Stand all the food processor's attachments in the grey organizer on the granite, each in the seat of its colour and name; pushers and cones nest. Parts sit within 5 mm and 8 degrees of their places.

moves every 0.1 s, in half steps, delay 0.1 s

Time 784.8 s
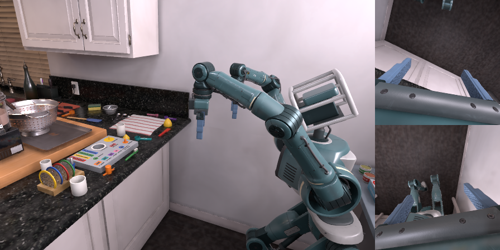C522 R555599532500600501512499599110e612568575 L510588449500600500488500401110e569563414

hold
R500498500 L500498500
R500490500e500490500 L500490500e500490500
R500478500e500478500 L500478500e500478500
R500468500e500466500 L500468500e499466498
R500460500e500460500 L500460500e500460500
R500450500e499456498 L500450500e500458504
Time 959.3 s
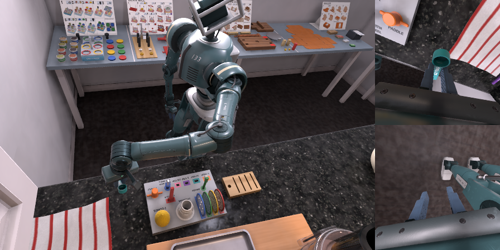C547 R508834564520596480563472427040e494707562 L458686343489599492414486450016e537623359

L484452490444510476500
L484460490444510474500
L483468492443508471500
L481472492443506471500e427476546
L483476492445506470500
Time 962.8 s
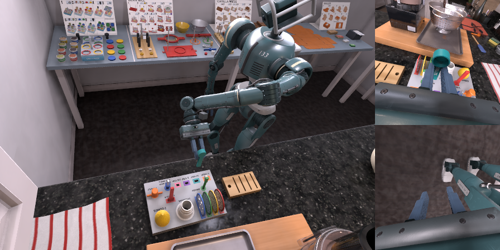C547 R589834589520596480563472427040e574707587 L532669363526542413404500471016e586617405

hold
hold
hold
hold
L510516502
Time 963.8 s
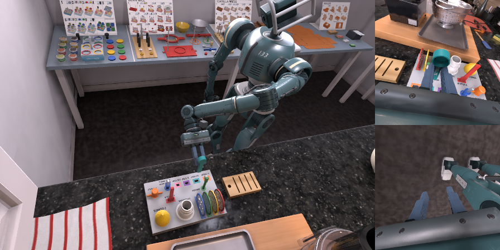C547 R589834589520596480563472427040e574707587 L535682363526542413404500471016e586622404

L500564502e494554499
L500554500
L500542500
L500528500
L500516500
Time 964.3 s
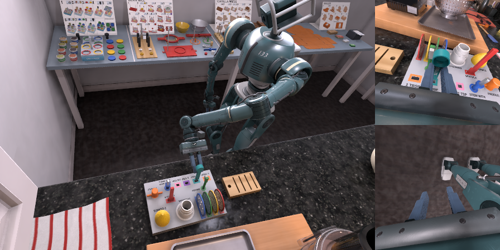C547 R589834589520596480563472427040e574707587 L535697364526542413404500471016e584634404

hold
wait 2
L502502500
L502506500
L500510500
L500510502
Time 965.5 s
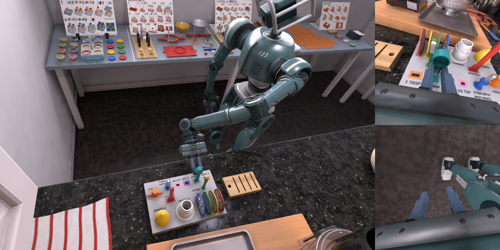C547 R589834589520596480563472427040e574707587 L535701364526542413404500471016e583637405

L500512500
L500512500502500500500
hold
hold
L500506498
L500502498
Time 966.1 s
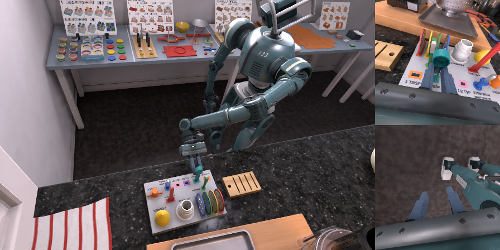C547 R589834589520596480563472427040e574707587 L535701364527541413404500471016e583637405

L498502498
L497502497
L499502496
hold
L502500498
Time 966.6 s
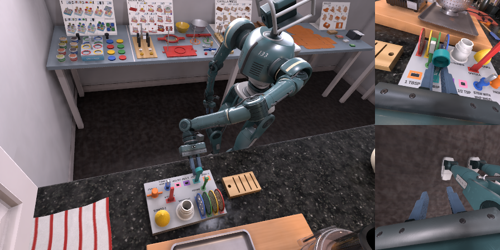C547 R589834589520596480563472427040e574707587 L535701363526542413404500471016e583637405

hold
L504500501
L503500503
L499500504
hold
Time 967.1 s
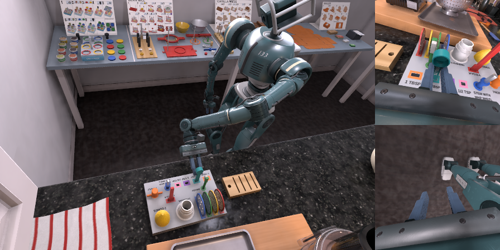C547 R589834589520596480563472427040e574707587 L536701363526542413404499471016e584637405

L497500503
L496500501
L496500499
L497502497
L500504498
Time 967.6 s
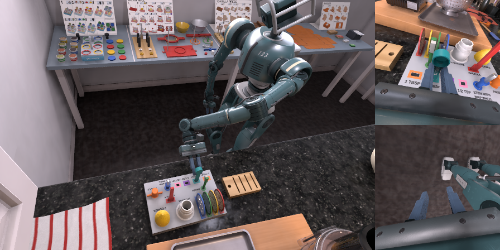C547 R589834589520596480563472427040e574707587 L535701364527542413404500471016e583637405

L502506500
L502506500
L500504500
L500502500
hold
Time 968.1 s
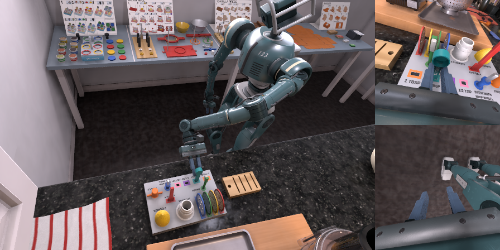C547 R589834589520596480563472427040e574707587 L535702363526542413404500471016e583638405

hold
L500508500
L500514500
L500518500
L500516500
L500512500
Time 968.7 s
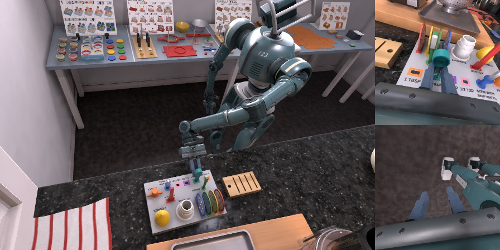C547 R589834589520596480563472427040e574707587 L535705363526542413404500471016e583640406

L500508500
L500504500
hold
hold
L500504500502500500510
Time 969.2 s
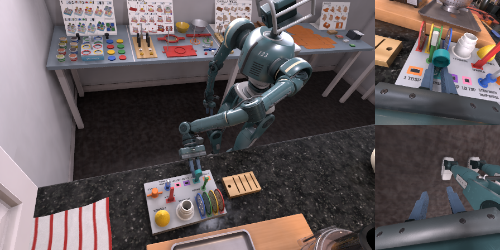C547 R589834589520596480563472427040e574707587 L535706364526541413404500471016e582641406

L500504500502500500507
hold
hold
L496494507
L493488521
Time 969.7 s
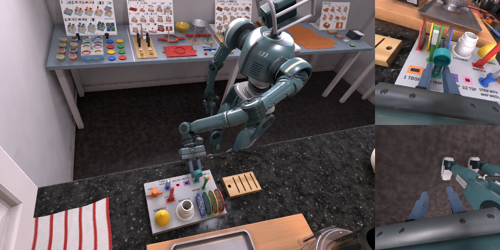C547 R589834589520596480563472427040e574707587 L535707364526542413404500471023e582641406

L488482536
L486478546
L490482539
L496490520
L499498504
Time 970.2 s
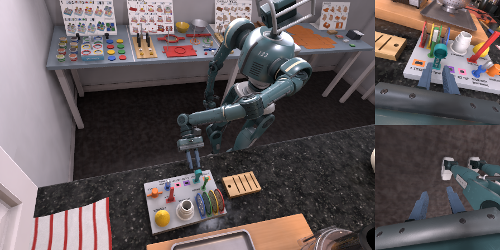C547 R589834589520596480563472427040e574707587 L533702373526542413404500471023e580639408

hold
hold
hold
L500476498500500500518
L501448494502502500500
L503426484504506501500
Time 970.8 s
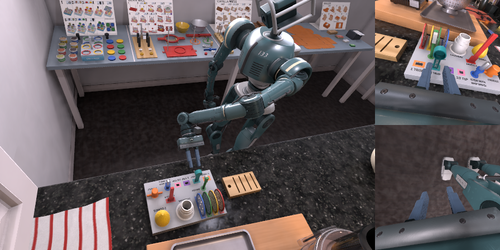C547 R589834589520596480563472427040e574707587 L533699372526542413404500471029e580637408

L506420471504508501500
L508422453506510501500
L511430437508512500500
L516442424510514500500
L518456414510516502500
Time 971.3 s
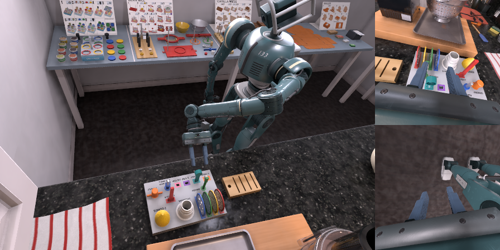C547 R589834589520596480563472427040e574707587 L535679361518548414402501480041e591623399

L519470412510516502500e569496455
L518480414510516502500e566506461
L515488421510516502500
L512492435510518502500
L508496463
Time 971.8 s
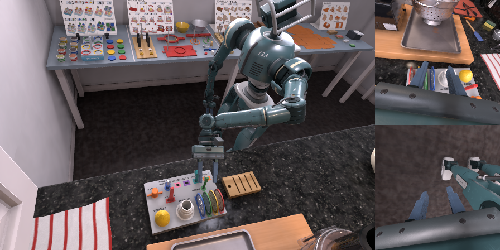C547 R589834589520596480563472427040e574707587 L540673339505556417400500494041e607620389

L503500486
hold
hold
hold
hold
B502500500
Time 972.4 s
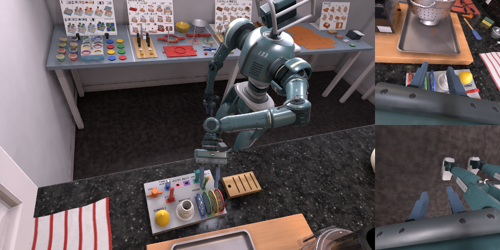C547 R589834589520596480563472427040e574707587 L540673336502557418400500498041e611621387

B506499500
B512498500
B519496500
B526495500
B533494500
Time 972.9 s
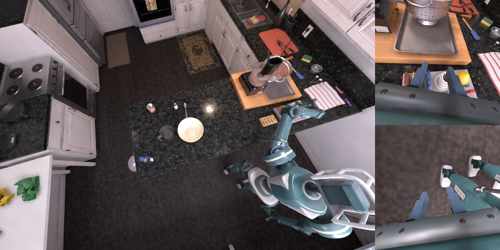C571 R696926142480596520437472572040e711799144 L744765395498557582600500502041e673712343

B539493500
B544492500
B548492500
B554491500
B558490500
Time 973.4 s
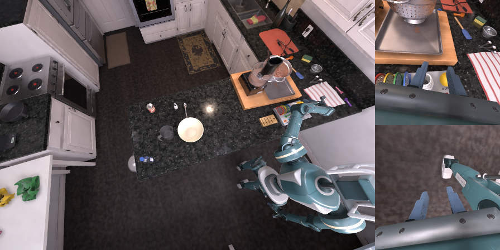C571 R717926149480596520437472572040e731799150 L764765401498557582600500502041e694712350

B562489501
B566488501
B569487500
B570487500
B572487500
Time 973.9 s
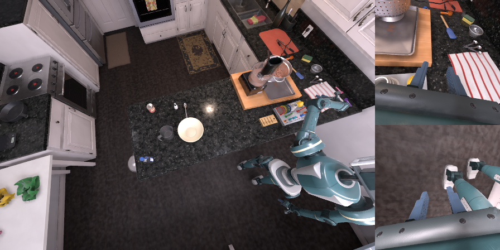C571 R749926159480596520437472572040e764799160 L796765411498557582600500503041e726712360

B574487500
B574487500
B574487500
B573487500
B571488500
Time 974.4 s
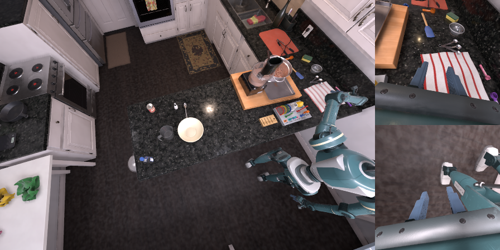C571 R787926170480596520437472572040e802799171 L834765423498557582600500503041e764712371

B569488501
B567488501
B564488500
B560489500
B556490500
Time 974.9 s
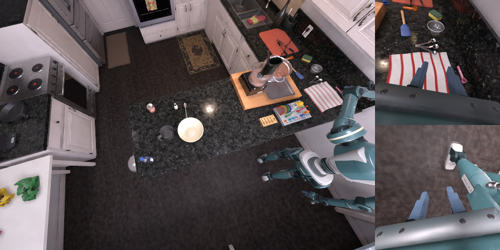C571 R822926181480596520437472572040e837799182 L869765434498557582600500503041e799712382

B551491500
B546492500
B540493500
B535494500
B529495500
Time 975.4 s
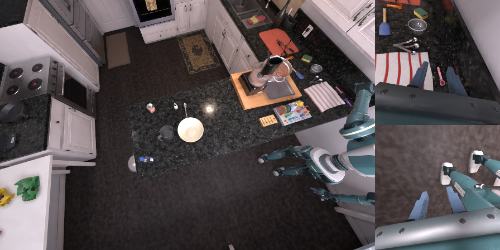C571 R848926189480596520437472572040e862799190 L895765442498557582600500503041e824713390

B522496500
B516497500
B509498500
hold
hold
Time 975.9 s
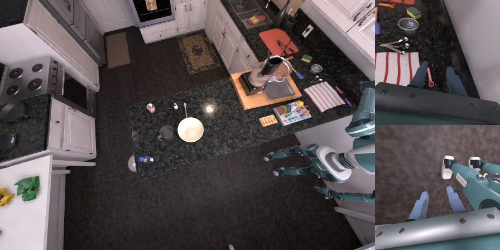C571 R858926192480596520437472572040e873799193 L905765445498557582600500503041e835712393

hold
hold
hold
L497522497
L491546494
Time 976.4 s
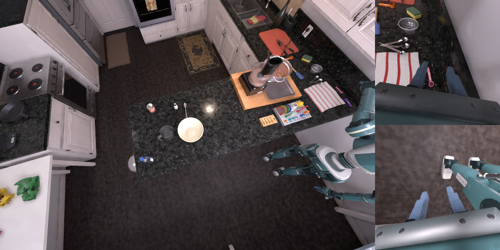C571 R858926192480596520437472572040e873799193 L905765445498557582600500503041e835713393

L493572496
L496582499
L498592498
L498592498
L500584500e522538493
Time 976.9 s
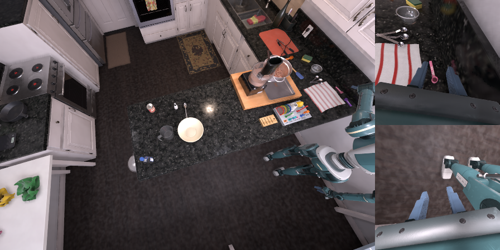C571 R858926192480596520437472572040e873799193 L904783444498557582600500503041e837721393

L500572500e521532490
L500560498
L500550498
L500528500
hold
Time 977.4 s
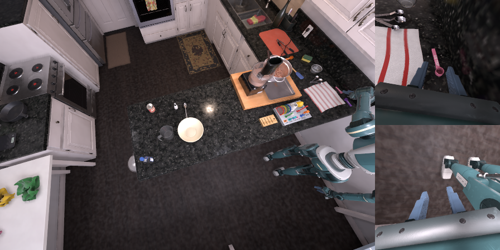C571 R858926192480596520437472572040e873799194 L904801444498557582600500503041e842730391

hold
hold
hold
L500510518
L500520537500502500500
L499528543
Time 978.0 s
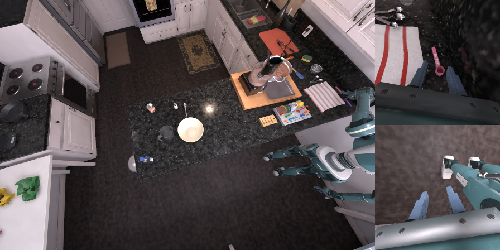C571 R858926192480596520437472572040e873799194 L904803445498557582600500503041e843731391

L499528543
L499524533
L501518525
hold
L499502504
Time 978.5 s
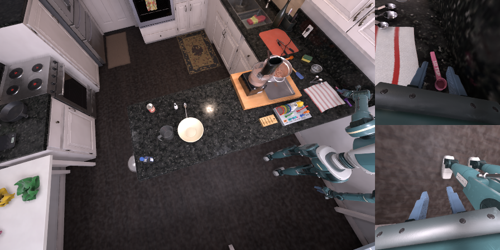C571 R858926192480596520437472572040e873799194 L903810456498557582600500502041e845738389

L500500500
L500500500500500500466
hold
L500500500
hold
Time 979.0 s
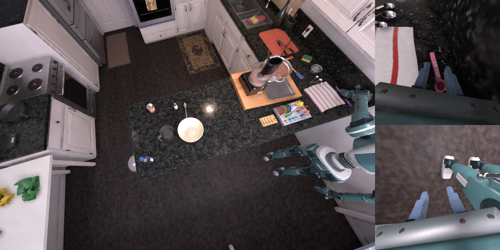C571 R858926192480596520437472572040e873799194 L903810455498557582600500502027e845738389

hold
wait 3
L500500500500500500496
hold
hold
hold
